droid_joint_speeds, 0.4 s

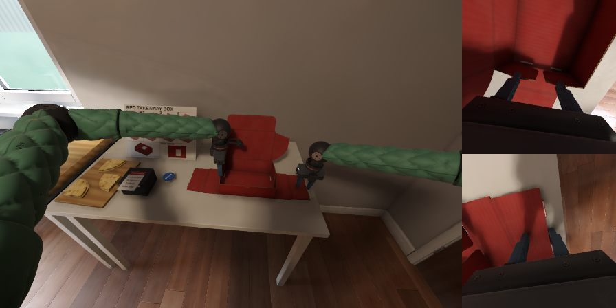R joints 87 55 -107 107 84 -68 54, 723 -291 14, 0 7 -100, -2 -100 -7, 41. L joints 90 38 -103 107 85 -77 -22, 737 103 91, 2 0 -100, -100 2 -2, 71. Torso joints 652. Base. Head 5 38. Camera 146 6 644, 78 7 -62, 9 -100 0

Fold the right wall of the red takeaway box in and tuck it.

[0.00, -0.02, 0.01, 0.01, 0.00, -0.01, 0.03, 0.63, 0.00, 0.00, 0.00, 0.00, 0.00, 0.00, 0.00, 0.35, -0.001, 0.000, 0.000, 0.000, 0.00, 0.00]
